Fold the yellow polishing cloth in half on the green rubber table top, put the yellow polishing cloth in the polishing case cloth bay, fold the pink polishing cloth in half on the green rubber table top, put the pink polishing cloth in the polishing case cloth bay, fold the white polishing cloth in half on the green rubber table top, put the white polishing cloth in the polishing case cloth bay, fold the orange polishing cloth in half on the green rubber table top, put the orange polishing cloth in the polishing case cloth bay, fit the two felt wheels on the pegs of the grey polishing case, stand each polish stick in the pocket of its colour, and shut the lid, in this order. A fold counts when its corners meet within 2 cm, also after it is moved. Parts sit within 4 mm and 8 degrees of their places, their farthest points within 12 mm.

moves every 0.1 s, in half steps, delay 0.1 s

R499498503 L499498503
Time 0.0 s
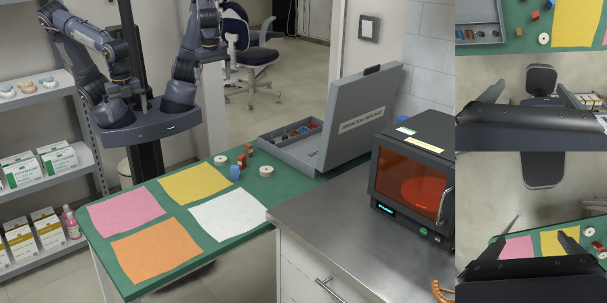C529 R402643585500600500589500545110e341562629 L476630625500600500411500455110e469561703

B504500501
B516499505
B531498510
B545498514
B554498517
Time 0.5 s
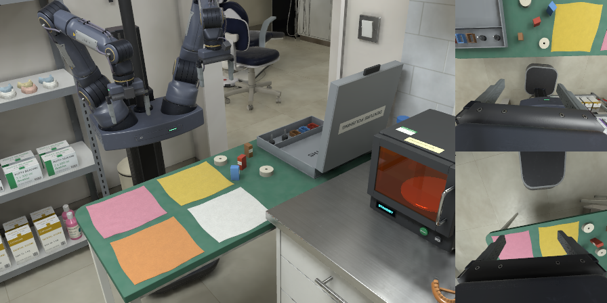C529 R409643575500600500588500548110e348562617 L482630618500600500412500453110e474561694

B557498518
B557498518
B552498517
B542499514
B527499509
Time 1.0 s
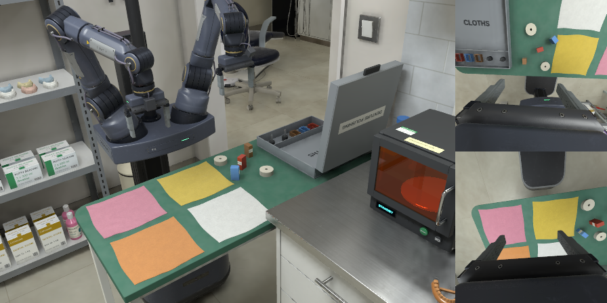C529 R430643550500600501585500553110e365562590 L500631597499600500415500447110e486561674

L495496509 B513499504
hold
hold
hold
hold
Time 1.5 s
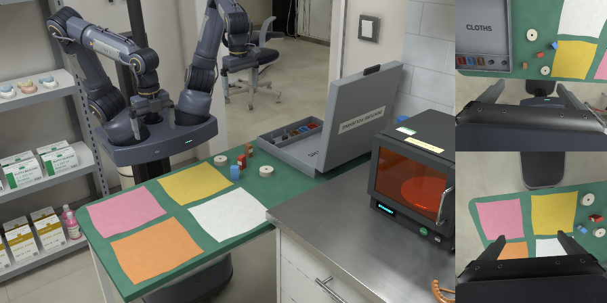C529 R431643549500600500584500554110e367562587 L501630596500600500415500447110e487561672

hold
hold
hold
R499500503500498500460 L496502501500502500460
R500504504500494500460 L494506500500506500460
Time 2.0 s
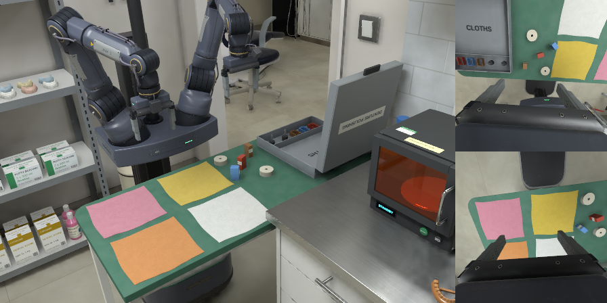C529 R431643548500600500584500554110e367562587 L502630595500600500415500447110e487561672

R499508507500490500460 L489508500500510500460
R497510508500486500500 L487512499500514500500
R496512510500482500500 L482516499500518500460
R498516512500478500460 L480520499500522500460
R497520514500474500460 L476524499500526500462
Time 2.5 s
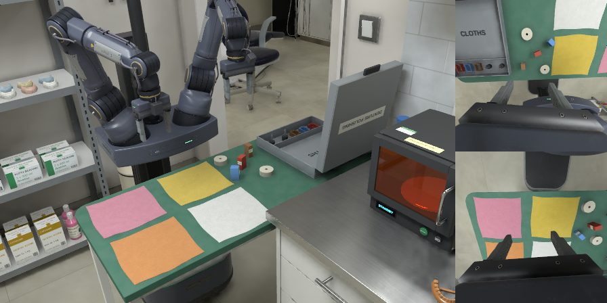C529 R431646550500600500576500566070e367562586 L498635595500600500408500460059e487561671

R496522517500470500465 L473528496500530500500
R497524519499466498500 L468532496500534500500
R497526519499464498500 L466532496498536501500
R495528519500462500500 L466534496498538501500
R495528519500462500500 L466534496500538500500
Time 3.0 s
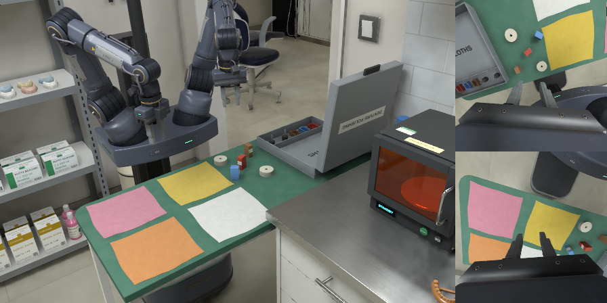C529 R430654555500600500551500586035e366563586 L490643593500600500400500491035e488561668

R497526519500464500500 L466534496500536500500
R497528519500464500500 L465534494500536500500
R497528519500464500500 L468534496500536500500
R497526519500462500500 L466534496498536501500
R497526519500462500500 L466534496498538501500
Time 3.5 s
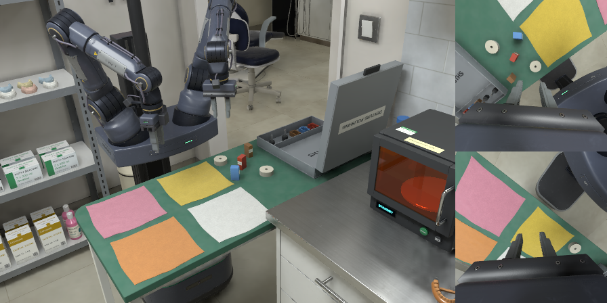C529 R430661559500600500522500597035e367563585 L482652592500600501402500521035e488561663

R495528519500462500500 L466536496500538500500
R497530519500464500500 L466536496500538500500
R497530519499464498500 L466536496500536500500
R498530516499462498500 L466534496498536501500
R497530514500462500500 L466534496500536500500
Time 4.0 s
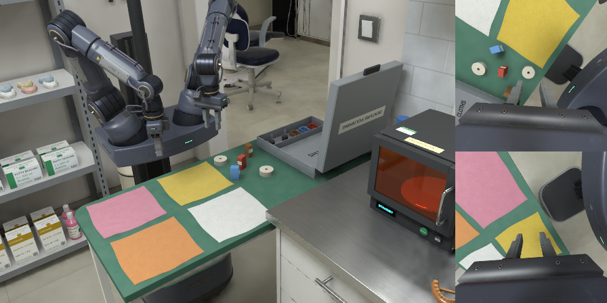C529 R429669563500600500484500599035e368564582 L472663590500600500417500556035e488563655

R497530514500462500500 L468536496499538498500
R498530512500464500500 L470538495500538500500
R497532510500464500500 L473538498498538501500
R499532507500466500500 L478540498498534501500
R500532504500474500500 L482544499500524500500
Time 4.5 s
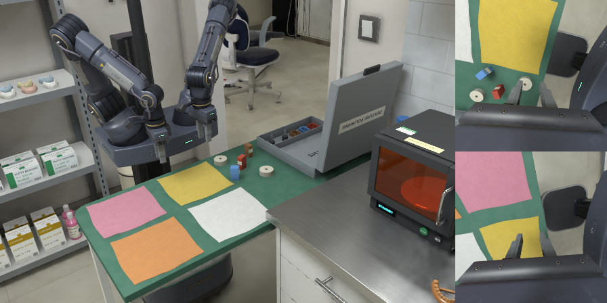C529 R429678566500600500452500588035e372567577 L465673589500600500441500581035e489566645

R499532503500486500500 L487546501500514500500
R498530501 L494544500
R499528503 L496540501
R500524504 L498536501
R499520503 L501530502
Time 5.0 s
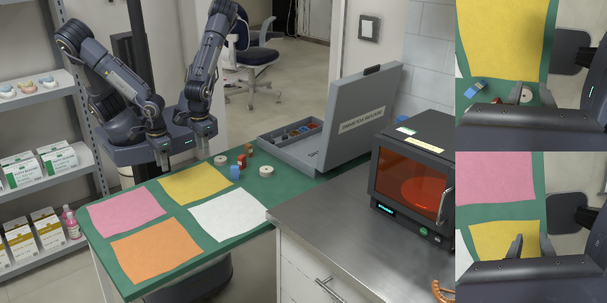C529 R429686566500600501447499585035e377569572 L463685588500600500446500584035e488569636

R500518500 L501524502
R500514500 L499518503
R501508502 L499514503
R499504503 L499510503
R499502503
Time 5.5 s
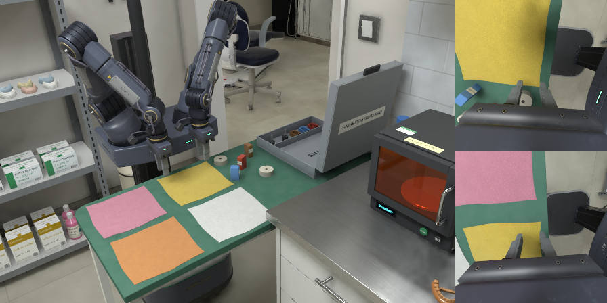C529 R429690566500600501447499585035e379571570 L463690588500600500446500584035e488571632

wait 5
R499498503
hold
L499498503
hold
hold
R501506502498498501500 L501508502
R501516502 L501518502
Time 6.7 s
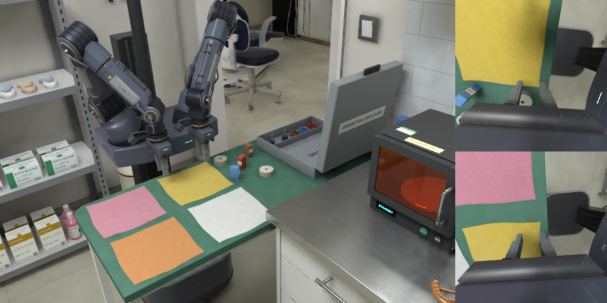C529 R429690566500600500446500584035e380571570 L463690588500600500446500584035e488571632

R501524502 L501524502
R498526501499500498500 L501524502
R498524501 L501522502
R501520502 L499520503
R501510502 L499512503
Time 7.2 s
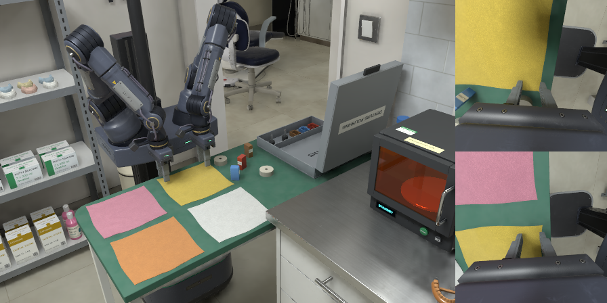C529 R429697566500600500446500584035e384573568 L463696588500600500446500584035e487574628

hold
hold
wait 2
R499502503 L500500500
R499504503 L500502500
R501504502 L501504502
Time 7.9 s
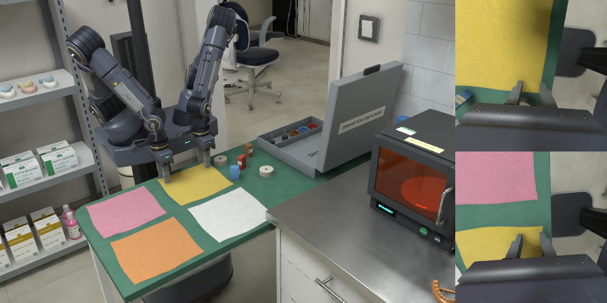C529 R429698566500600499446501584035e385574567 L463698588500600500446500584035e487575626

R501504502 L501504502
L499504503
R498502501 L499504503
R498504501 L499504503
R498504501500500500496 L499506503500500500495
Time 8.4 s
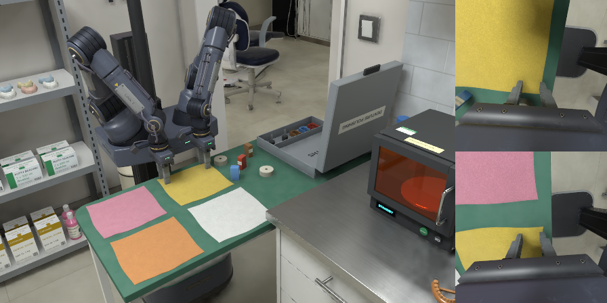C529 R429699566500600500446501584035e386574566 L463699588500600500446500584035e487575626

hold
R499502503500500500496 L499504503
hold
R500502500498500501495 L500504500500500500495
L500502500
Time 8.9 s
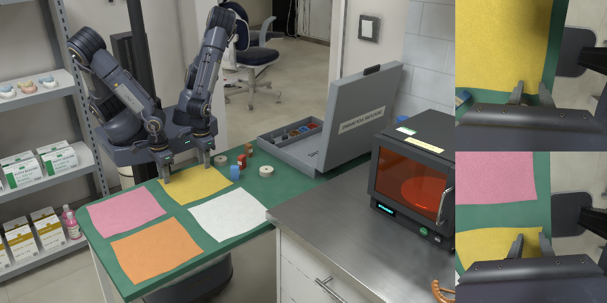C529 R428699566500600500446500584027e386574566 L463699589500600500446500584027e487575626

R500504500500500500495 L500502500500500500496
hold
R502502499499500498495 L501504502499500498495
hold
R500502500500500500496 L501504502500500500495
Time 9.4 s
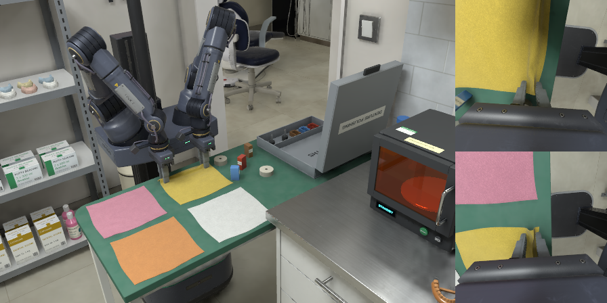C529 R429699566500600500446500584019e386574566 L463699588501600500446500584019e486575625

hold
R500502500498500501495 L501502502500500500496
hold
R500504500499500498497 L501504502500500500497
R500502500
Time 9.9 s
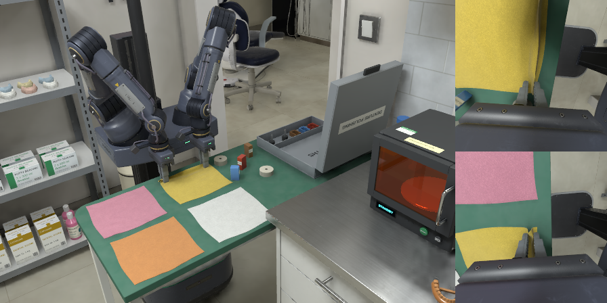C529 R429699566500600500446500584008e386574566 L463699589500600500446500584008e487575625

R500502500500500500497 L501504502500500500497
hold
L501504502
R500504500
hold
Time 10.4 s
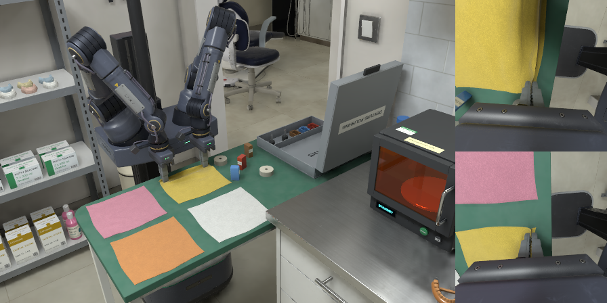C529 R429699566500600500446500584003e386574566 L463699588500600500446500584003e487575625

hold
R500502500
hold
L501504502
hold
hold
R500504500
hold
hold
R500502500
hold
hold
L501502502
R500504500
L501504502
R500502500
hold
hold
R500504500
hold
hold
R500502500
hold
hold
hold
R500504500
hold
hold
R500502500
hold
hold
hold
R500504500
hold
hold
R500502500
hold
hold
hold
R500504500
hold
hold
R500502500
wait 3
R500504500
hold
hold
R500502500
hold
hold
R500498500500502500500 L503498501
R501490497503502501500 L504492499503500501500
R504482494506502504500 L504484494506500504500
R503476492509502505500 L503476492509500505500
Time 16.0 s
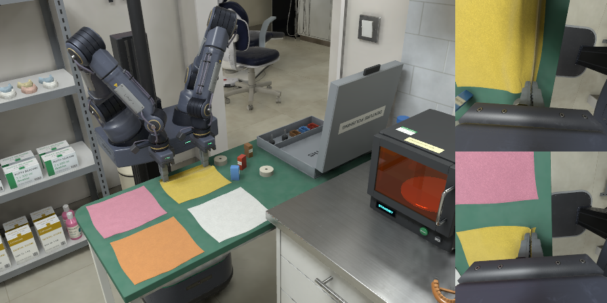C529 R429697565499600502447497584003e384574566 L464697588499600502446497584003e489575626

R505476491511500506500 L507474491509500507500
R508476488511500506500 L508474488511500506500
R511476485511500506500 L511476485511500506500
R510476483511500506500 L510478483511500506500
R510478481512500508500 L510480483512500508500
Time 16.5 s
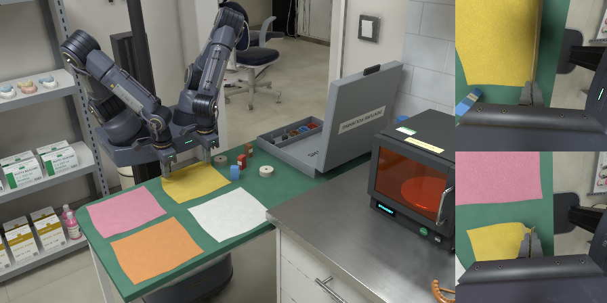C529 R432690561493599512447486584003e382576563 L466691584493599512447486584003e494577627

R512482480510500509500 L513482480512500508500
R513486480509500507500 L513484480509500507500
R513486480511500506500 L515486479511500506500
R513488478511500506500 L515488477511500506500
R514492475511500506500 L516492476511500506500
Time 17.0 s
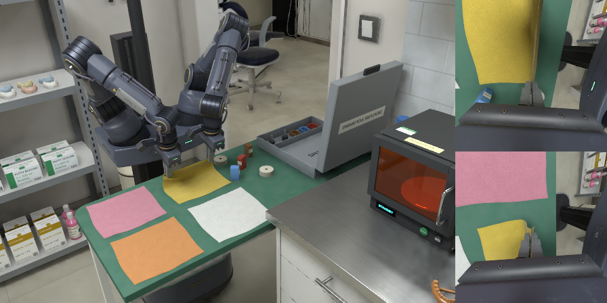C529 R435687556487597522448475582003e384579560 L470687578487597522448474582003e497581625

R514494475511500506500 L515494477511500506500
R515496477509500507500 L515498477511500506500
R515500477510500509500 L515500477511500506500
R515502477512500508500 L515502479511500506500
R513506478511500506500 L515506479509500507500
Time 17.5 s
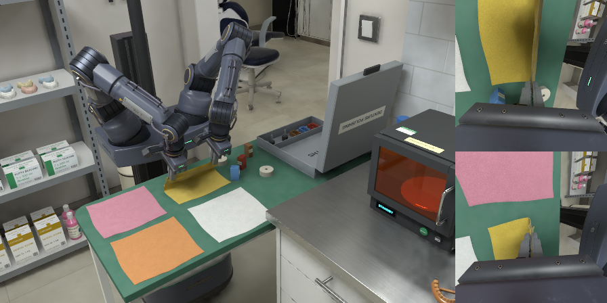C529 R439686548480592533451461578003e390588553 L474686571480592533450462578003e500590617

R512508480509500507500 L513508480509500507500
R510510483509500507500 L512510482511500506500
R510514483511500506500 L512514482511500506500
R509516486511500506500 L511516485511500506500
R509518486509500507500 L510518487511500506500
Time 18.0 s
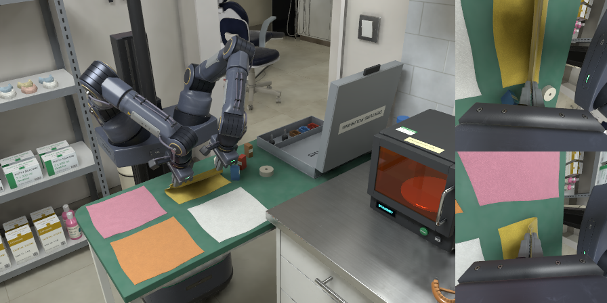C529 R443689543474587542454451574003e397598548 L478689565474587542453451574003e501601609

R506518489509498507500 L507518491511500506500
R505518491509500507500 L505518491509500505500
R502516495507500506500 L504516494506500504500
R501512497503500503500 L502512499503500503500
L501506502503500501500
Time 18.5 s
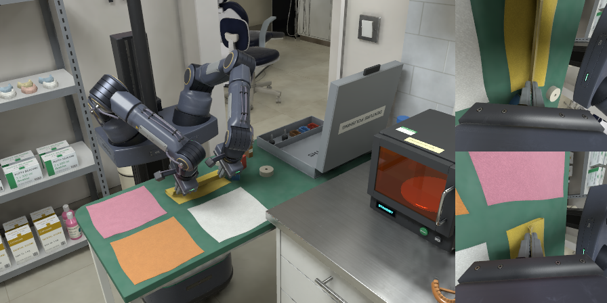C529 R444694541470582548456443570003e402606546 L479694563470582548456443570003e501609605

R499500503500500500500
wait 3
R498498501500500500509 L499498503500500500509
R498498501500500500519 L499496503500500500519
R499496503
R501494502500500500527 L501496502500500500525
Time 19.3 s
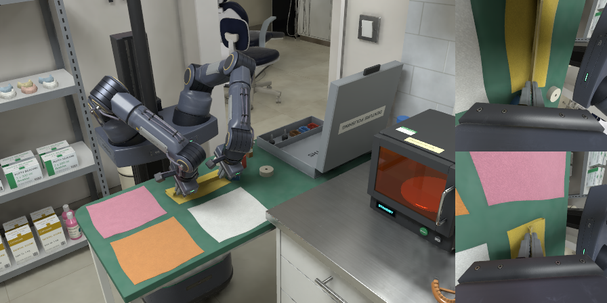C529 R444694540470582548456443570008e402606546 L479694563469582548456443569012e500610604

R501494502 L501496502
L498494501
R499496503
L499498503
hold
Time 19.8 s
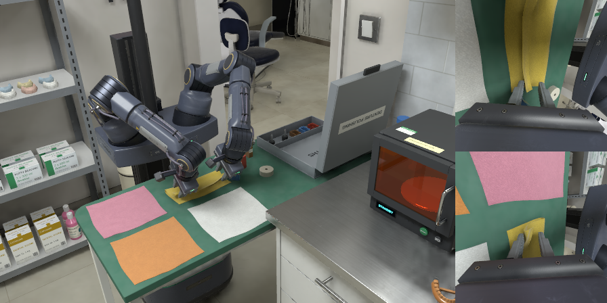C529 R444693540470582548456443569030e402606546 L479693563469582548456443569030e500610604

hold
hold
R500502500489500494503 L500500500488500492503
R502506499477498485506 L501502497475500486506
R502504499469498482500 L501502497469500482500
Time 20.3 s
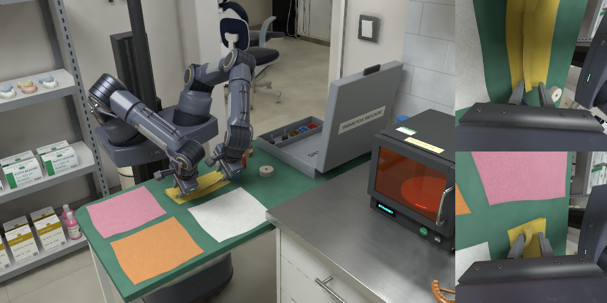C529 R444694540472585544454448572030e401604546 L480694562473586544454448572030e500608605

R503504497468500480510 L504506499468500480510
R502506495468500480500 L503506497468500480500
R502508495468500480500 L504506494468500480500
R504506494468500480500 L502506495469500482500
R504506494472500483500 L503506497472498483500
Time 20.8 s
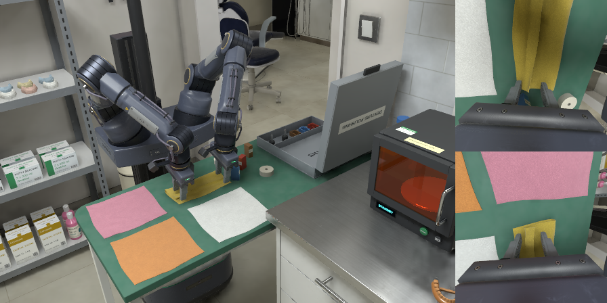C529 R445696539490599514447483583040e393590553 L481696561491599514447483583040e499592615

R506504493476500484500 L506506493476500484500
R507504491481500486500 L508504488480500487500
R509502484488500492500 L510502483
R513500480 L513500480497500497500
R516500476 L515502479
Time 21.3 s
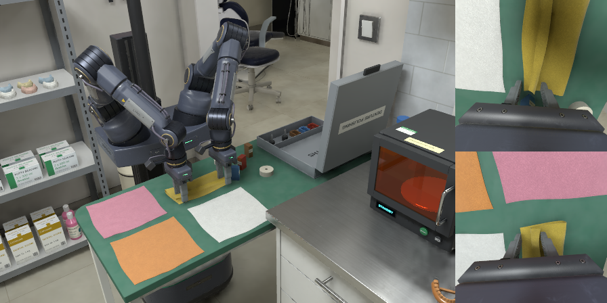C529 R447697535500600500446500584040e392586555 L483697558500600500446500584040e496587617

R515500477 L516500476
R515498477 L516498476
R515498477 L515498477
R516498476 L515496477
R515494479 L513494480
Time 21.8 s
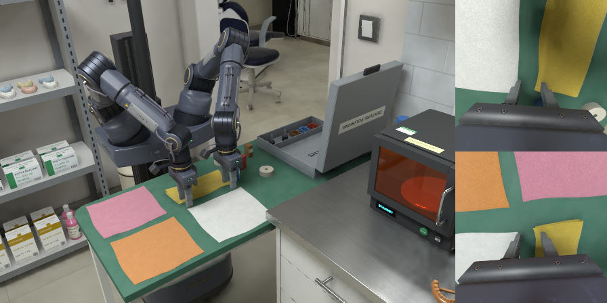C529 R452697528500600500446500584040e395590553 L487697550500600500446500584040e497592613

R510484483 L511486485
R508476488 L508476488
R505470496 L504468494
R502470499 L502468499
R499480503 L499480503
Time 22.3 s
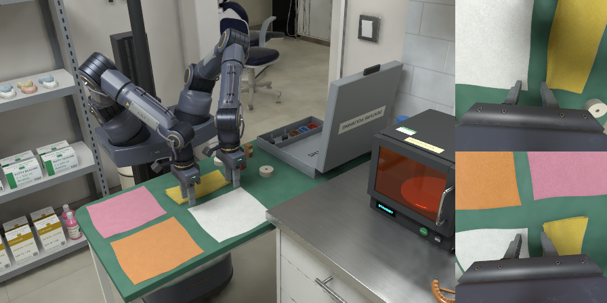C529 R454692525500600500446500584040e395590553 L490691547500600500446500584040e497591614

R499490503
hold
L501498502
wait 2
R491500514500500500490 L490498513498500501490
R483500526 L480500525
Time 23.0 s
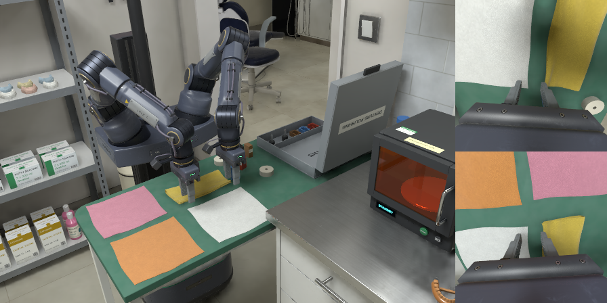C529 R454690525500600500446500584040e394589554 L489690547500600500446500584040e497590615

R473498541 L469498540
R466498550 L464498549
R463498553 L461498554
R463498553 L461500554
R464498555 L461500554
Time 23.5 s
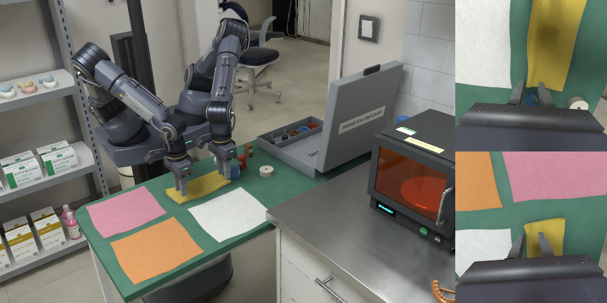C529 R446691537500600500446500584030e388581559 L481690559500600499446501584030e494583620

R464500555 L461500552
R468512549 L465510548
R471524542 L469522540
R484530524 L484530524
R495530509 L493530509
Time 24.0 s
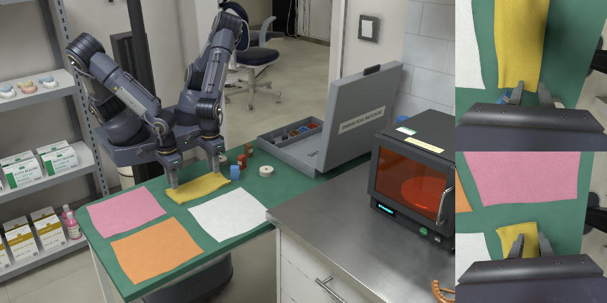C529 R437694549500600500446500584030e386578562 L471694571500600499446501584030e491579622

R501520502 L499520503
hold
hold
hold
L500500500
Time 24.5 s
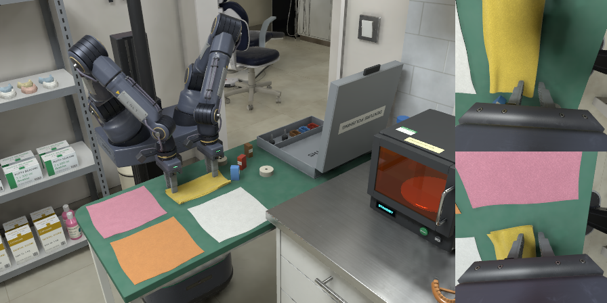C529 R437697549500600500446500584030e387579561 L471697571500600499446500584030e491581621

R498500501 L500502500
R499502503
R499504503 L499502503
R501504502 L499504503
R500504500 L499504503
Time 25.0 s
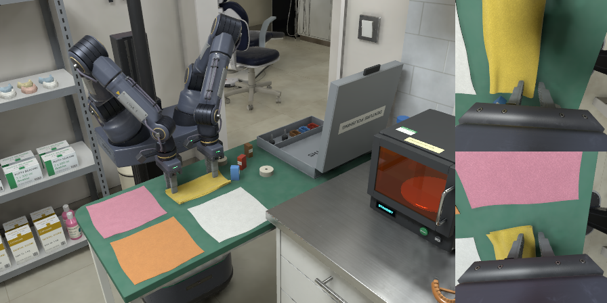C529 R437698550500600500446500584030e388580561 L471698571500600499446500584030e491581620

R500502500500500500496 L501504502500500500496
R500504500 L500504500
R502504499500500500493 L502504499500500500492
R502502499 L502504499
R500502500500500500495 L502504499500500500495
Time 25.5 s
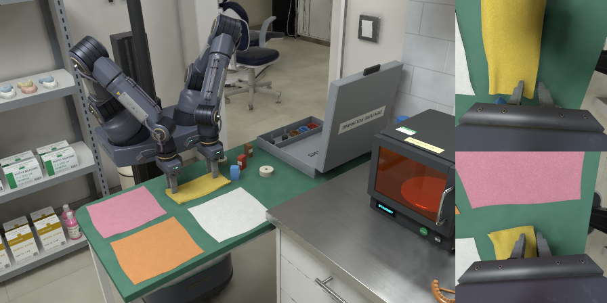C529 R438698549500600500446500584023e388580560 L471698571500600499446501584023e491581620

R501504497 L502504499
R500502500500500500496 L502504499503500501496
R501502497 L502502499
R502502499502500499496 L502502499500500500496
R501504497 L504504499
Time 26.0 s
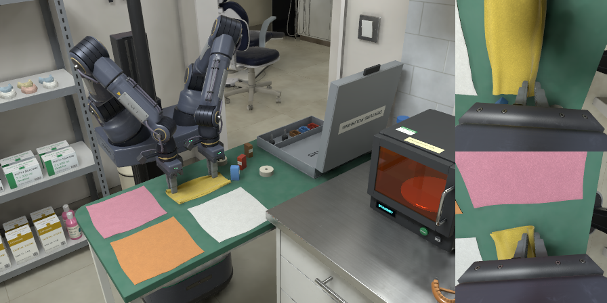C529 R438698548500600499446501584010e388580560 L472698570500600500446500584010e491582619

R501502497500500500497 L502504499500500500497
L503504497
R503504497 L503502497500500500495
R502502495 L503504497
R502502495 L503504497
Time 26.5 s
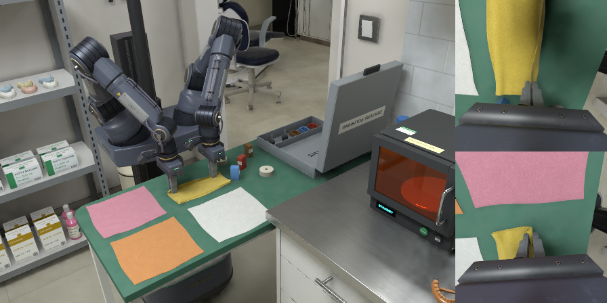C529 R438698548500600500446500584008e389581560 L472698569500600500446500584002e491583619

hold
R501504497 L504502499
hold
R501502497
hold
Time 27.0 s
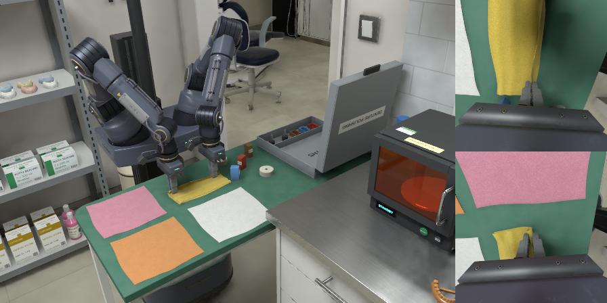C529 R439698547500600500446500584008e389581559 L473698569500600500446500584002e491583619

L502504499
hold
L502502499
hold
R500504500
hold
R500502500
hold
hold
R500504500
hold
R500502500 L502504499
hold
hold
R500504500
L503502501
hold
R500502500
hold
hold
L502504499
R500504500
hold
L502502499
R500502500
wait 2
R500504500
